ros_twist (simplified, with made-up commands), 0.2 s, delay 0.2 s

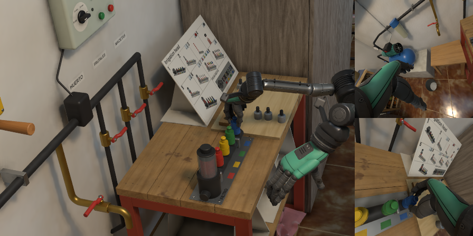R 535 -339 851, 2 0 -100, 46 -89 1, 19, tips 12 30 124, 25 63 125, 6 65 125, -10 43 56, -22 42 51. L 428 305 1075, 0 0 -100, -99 -17 0, 96, tips 15 12 123, 21 -106 124, 4 -106 125, -13 -107 122, -28 -104 102. Base. Camera 594 1346 1970, 7 -84 -54, -99 -1 -11

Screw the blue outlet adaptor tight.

right_twist: {linear: {x: 0.000, y: 0.000, z: 0.000}, angular: {x: 0.00, y: 0.00, z: 0.00}}
right_gripper: {position: 0.005}
right_thumb: {thumb_x: 0.007, thumb_y: 0.000, thumb_z: 0.000}
right_index: {index_x: 0.000, index_y: 0.000, index_z: 0.000}
right_middle: {middle_x: 0.000, middle_y: 0.000, middle_z: 0.000}
right_ring: {ring_x: 0.000, ring_y: 0.000, ring_z: 0.000}
right_little: {little_x: 0.000, little_y: 0.000, little_z: 0.000}
left_twist: {linear: {x: 0.000, y: 0.000, z: 0.000}, angular: {x: 0.00, y: 0.00, z: 0.00}}
left_gripper: {position: 0.096}
left_thumb: {thumb_x: 0.000, thumb_y: 0.000, thumb_z: 0.000}
left_index: {index_x: 0.000, index_y: 0.000, index_z: 0.000}
left_middle: {middle_x: 0.000, middle_y: 0.000, middle_z: 0.000}
left_ring: {ring_x: 0.000, ring_y: 0.000, ring_z: 0.000}
left_little: {little_x: 0.000, little_y: 0.000, little_z: 0.000}
cmd_vel: {linear: {x: 0.000, y: 0.000}, angular: {z: 0.00}}
